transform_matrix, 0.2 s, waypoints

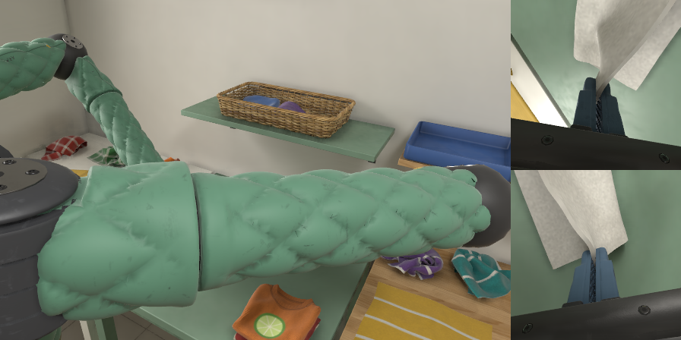R 719 -84 874, 29 41 -87, 75 47 47, 3. L 592 91 872, 25 46 -85, -67 -55 -50, 3. Base. Camera -31 -546 1558, 77 43 -46, 50 -87 3
right matrix: -0.595 0.751 0.286 0.719 0.785 0.467 0.407 -0.084 0.172 0.466 -0.868 0.874; gripper: 0.003
left matrix: 0.699 -0.669 0.251 0.592 -0.695 -0.553 0.460 0.091 -0.169 -0.496 -0.852 0.872; gripper: 0.003
base: 0.000 0.000 0.000

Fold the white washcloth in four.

right matrix: -0.599 0.733 0.324 0.712 0.783 0.449 0.431 -0.091 0.170 0.512 -0.842 0.862; gripper: 0.000
left matrix: 0.704 -0.650 0.287 0.584 -0.693 -0.538 0.481 0.085 -0.158 -0.537 -0.828 0.859; gripper: 0.000
